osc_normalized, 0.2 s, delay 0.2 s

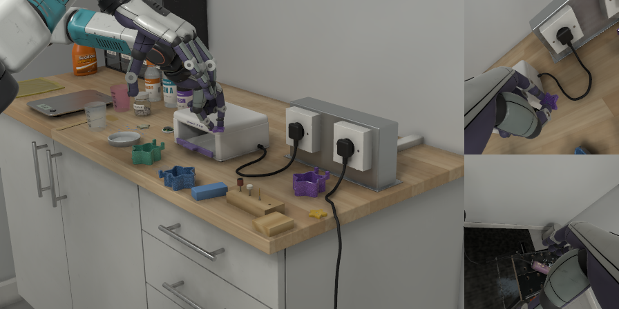R 498 1 341, 0 0 -100, 100 0 0, 93, tips 15 -10 122, 21 103 119, 4 105 123, -13 105 119, -28 101 98. L 458 518 116, -3 -3 -100, -59 -81 4, 0, tips 23 -53 116, 21 -84 123, 7 -36 87, -9 -32 81, -18 -32 72. Camera 721 -1047 627, -12 93 -34, 99 12 -3

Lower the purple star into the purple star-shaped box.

[0.003, 0.009, 0.000, 0.000, 0.000, 0.001, -1.00, 0.000, 0.000, 0.000, 0.000, 0.000, 0.000, 0.000, 0.000, 0.000, 0.000, 0.000, 0.000, 0.000, 0.000, 0.000, -0.043, 0.041, -0.018, -0.031, 0.007, 0.035, 1.00, 0.000, 0.000, 0.000, 0.000, 0.000, 0.000, 0.000, 0.000, 0.000, 0.000, 0.000, 0.000, 0.000, 0.000, 0.000]
